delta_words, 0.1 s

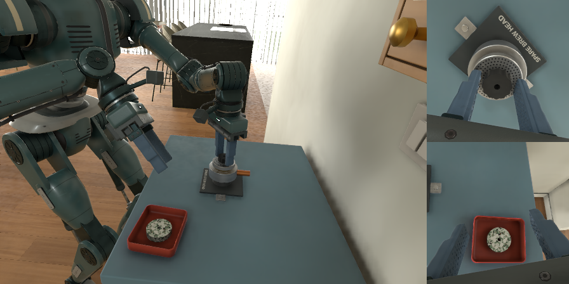R -81 273 436, 60 76 -25, 4 -35 -94, 72. L 49 348 594, 2 100 1, -48 0 87, 40. Base. Camera 431, 3 46 89, 100 -6 0

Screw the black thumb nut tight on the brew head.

L right 0 ccw 29 B500500500
